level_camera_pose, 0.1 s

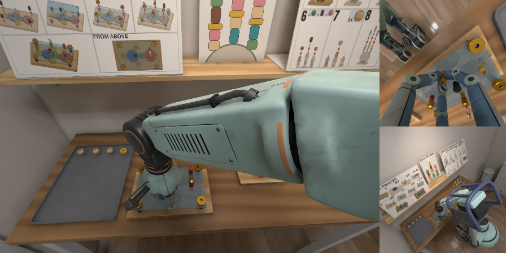R -64 455 211, 2 100 -2, -41 2 91, 7, tips 0 -11 145, 10 6 145, -11 4 144. Base. Head -3 42. Camera 519, 0 67 74, 100 0 0
R484614303502600498459502591007t500500500i500500500m500500500 B500500500 E500500

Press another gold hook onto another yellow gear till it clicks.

R484615303503600498459503591017t500521487i473484479m527487480
